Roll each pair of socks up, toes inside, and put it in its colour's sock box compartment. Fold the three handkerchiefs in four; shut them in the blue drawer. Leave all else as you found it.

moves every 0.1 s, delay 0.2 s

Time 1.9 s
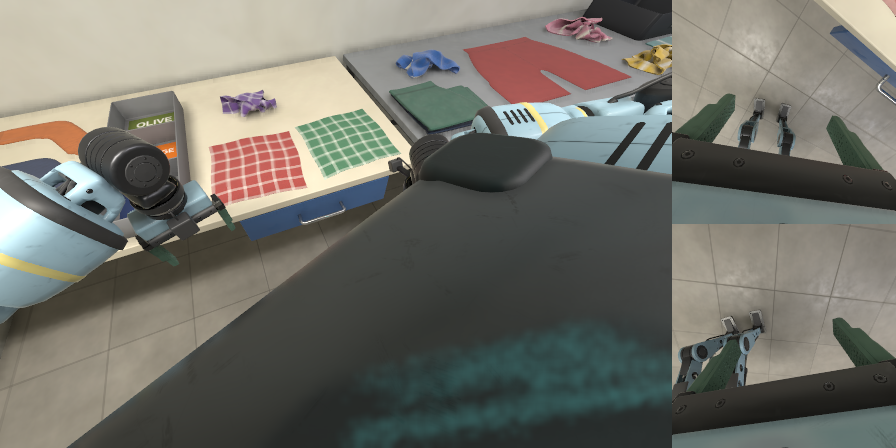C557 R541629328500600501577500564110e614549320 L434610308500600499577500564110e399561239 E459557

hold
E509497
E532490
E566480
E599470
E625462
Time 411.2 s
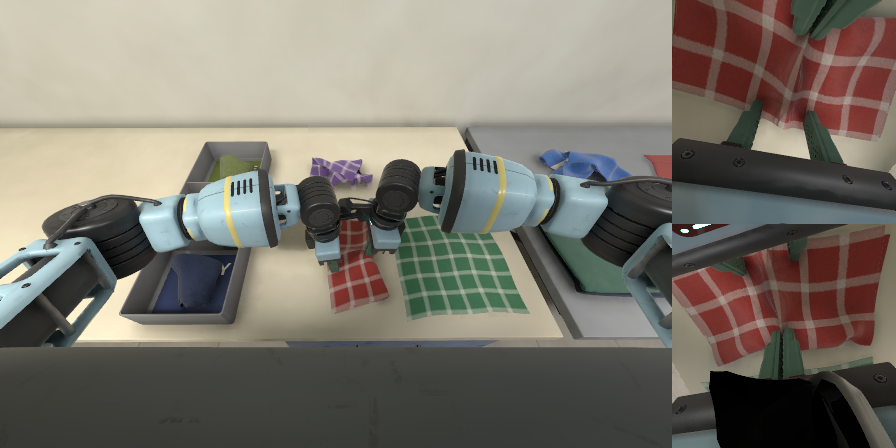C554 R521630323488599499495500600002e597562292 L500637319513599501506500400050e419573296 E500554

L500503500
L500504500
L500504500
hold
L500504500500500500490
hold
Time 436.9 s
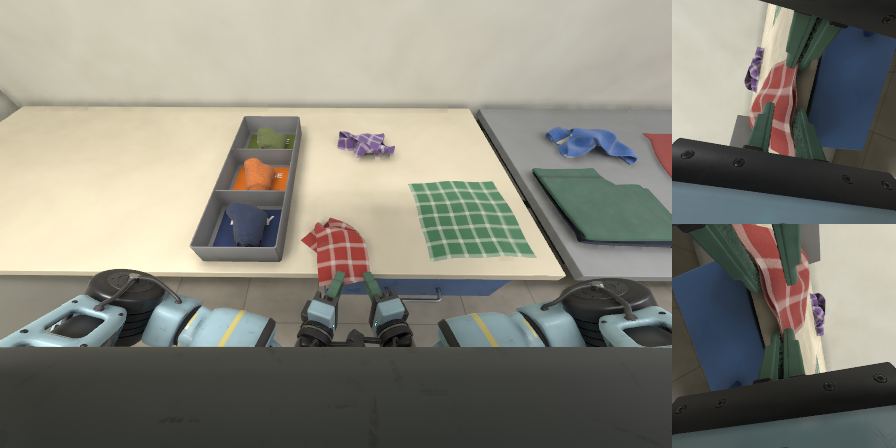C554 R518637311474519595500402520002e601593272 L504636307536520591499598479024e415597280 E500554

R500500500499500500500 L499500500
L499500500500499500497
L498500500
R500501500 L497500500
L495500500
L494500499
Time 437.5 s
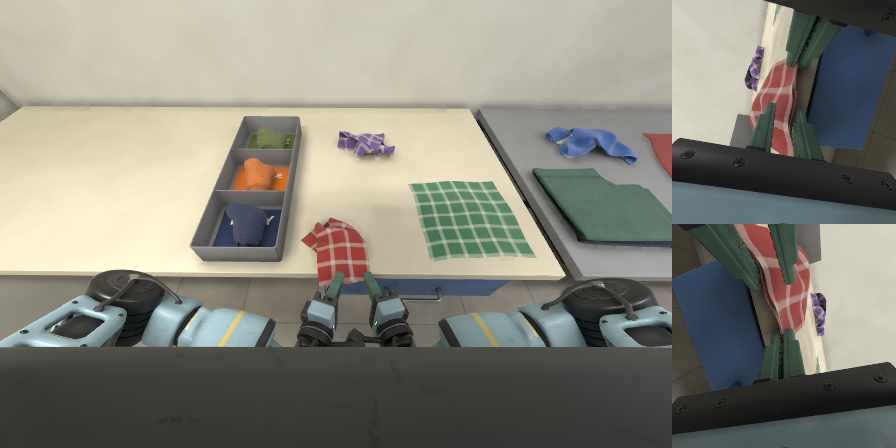C554 R518637311474520594500402521002e601593272 L503636307535520592499598479021e414598279 E500554

L492500499
L490500500500500500497
L489500500e491494501
L488500500e491494501
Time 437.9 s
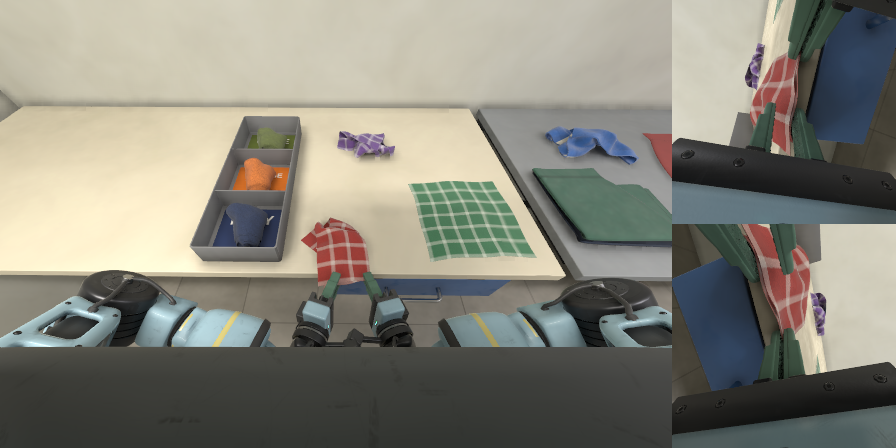C554 R518637311474520594500402521002e601593272 L500636307535520592499598479018e411597279 E500554

L489500501
L492501500
L496500500
hold
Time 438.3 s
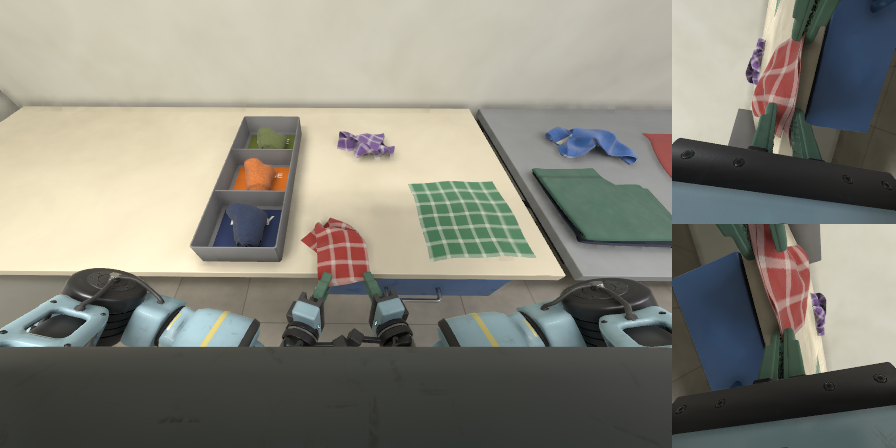C554 R518637311474520594500402521002e601593272 L496636307535520592499598479018e408595279 E500554

hold
hold
L500501500500500500492
L500502500500500499491
L500502499500501499496
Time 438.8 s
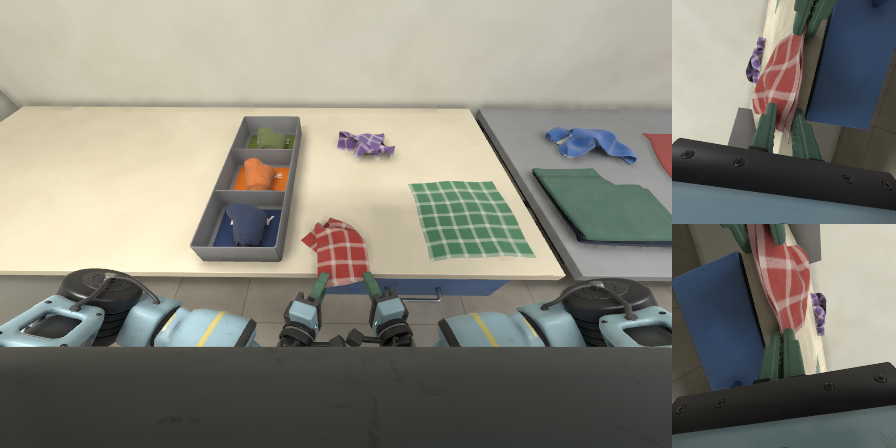C554 R518637311474520594500402521002e601593272 L495636307535520592500598479012e407595279 E500554

hold
R501500501 L500501500500500500495
R501500501499500500500 L500501500
hold
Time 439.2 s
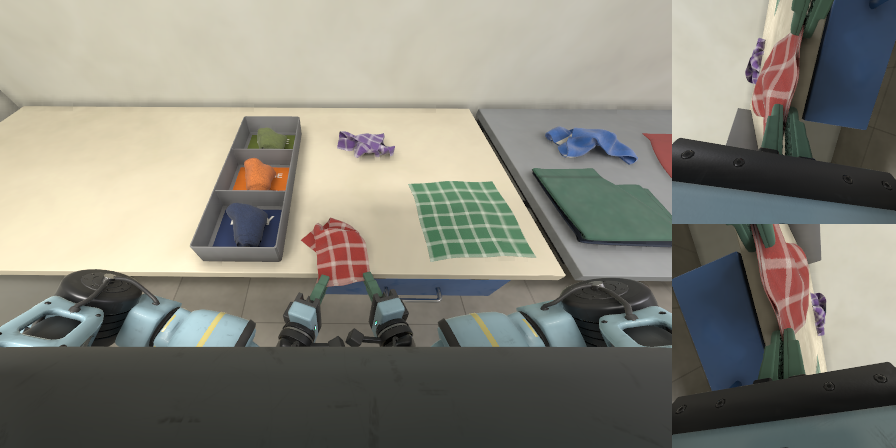C554 R519637311474520594500402521002e601593272 L495637307536519591500598479002e407595279 E500554

L500501500
hold
hold
hold
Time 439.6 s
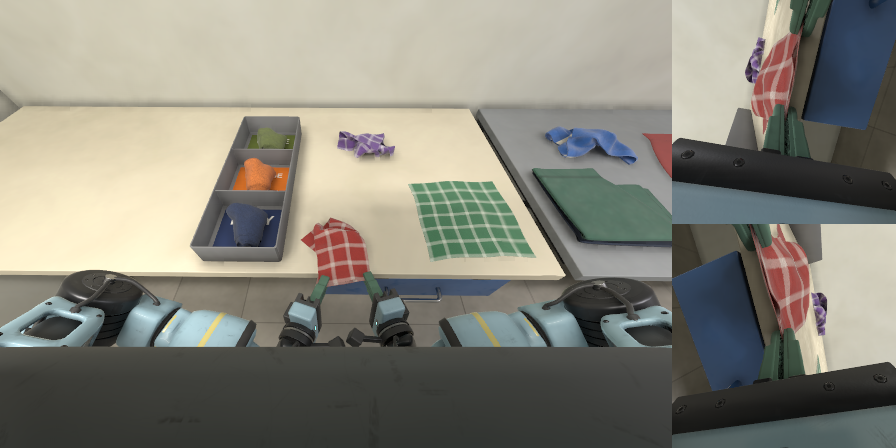C554 R519637311474521594500402522002e602593272 L495637307536519591500598479002e407595279 E500554

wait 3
R500495500498500500500 L500494500497500500500
R500487500495500500500 L500487499494500500500
R499479500491500500500e507485508 L500478500491500501500e492485509
R499474501489500500500e508481511 L500473500489500501500e492481511
R499471502488500500500e508479511 L500471502487500500500e491480512
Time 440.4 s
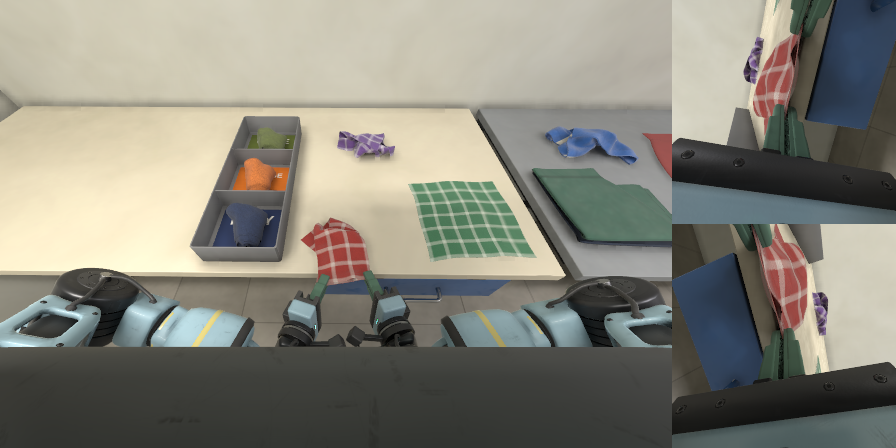C554 R519633311474526593500404527002e604590273 L495634307536525590500596473002e405592280 E500554

R500472503487500500500e508479510 L500472503487500500500e492480511
R500471504487500500500e507477510 L500471505487500500500e493478511
R500471505487500500500e506475511 L500471507487500500500e494476512
R500472506487500500500e505473512 L500471508487500500500e495474512
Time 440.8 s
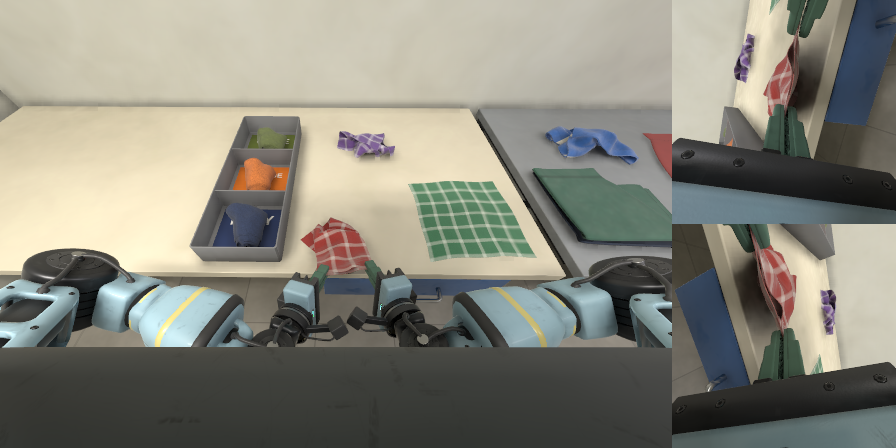C554 R518621312474542587501410544002e607580278 L495621308536542584499590456002e402583285 E500554

R500472507487500500500 L500471509487500500500e496473512
R500471507487500500500 L500471508486500500500
R500472506487500500500 L500472507486500500500
R500472506487500500500 L500471506487499499500
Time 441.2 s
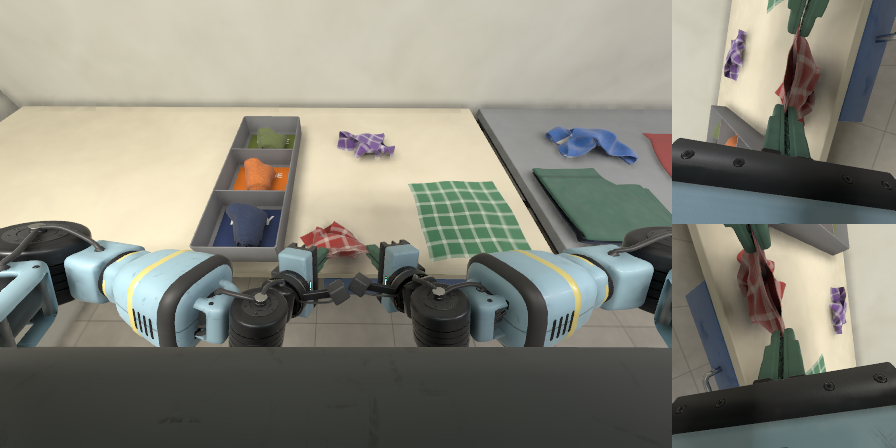C554 R518608314474558577501420560002e609568282 L495608311536557574498580440002e400571290 E500554

R500471505487500500500 L500471506488499500500
R500471504488500500500 L500470505489500500500
R500470503489500500500e500471506 L500469504489501500500e498472506
R500471503489499500500e499471505 L500470503489500500500e499472505
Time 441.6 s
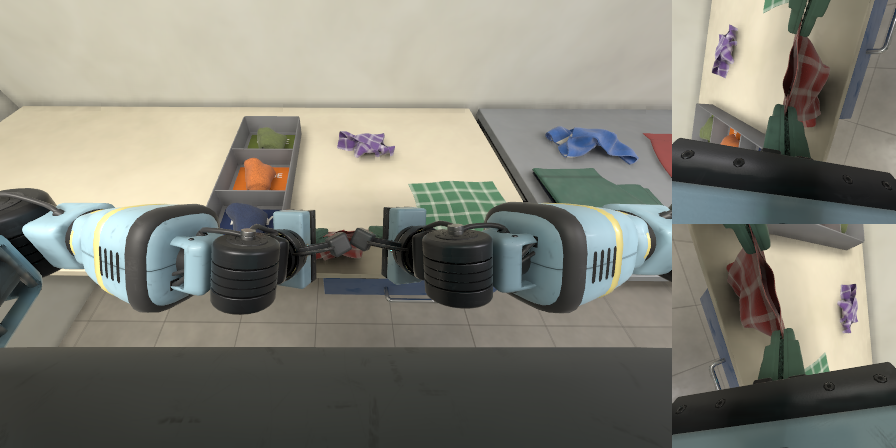C554 R518597317474570567502431572002e610559285 L495597314535568564499569427002e399563293 E500554

R499470504489500500500 L500469504489500500500
R500470504489500500500 L500469503489500500500
R500469503489500500500 L500470503489500500500
R499469502489500500500 L500470502489500500500
